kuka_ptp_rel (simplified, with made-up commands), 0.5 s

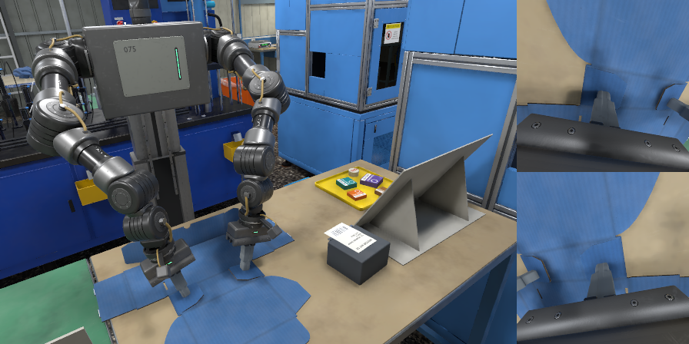R joints 76 8 -117 51 -44 12 -44, 633 -109 21, 9 24 -97, 9 -97 -24, 0. L joints 76 3 -118 50 -45 11 -31, 622 60 20, 8 -24 -97, 5 -97 24, 0. Torso joints 833. Base. Camera 1286 -210 633, -81 39 -43, 45 89 -4

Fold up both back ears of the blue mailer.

R: PTP_REL {A1 6.40, A2 2.80, A3 1.62, A4 10.20, A5 -6.36, A6 -4.34, A7 4.67}
L: PTP_REL {A1 8.13, A2 2.70, A3 0.72, A4 11.76, A5 -6.73, A6 -2.67, A7 6.47}
L: GRIP(40.0)
SET_torso({t1 0.9})
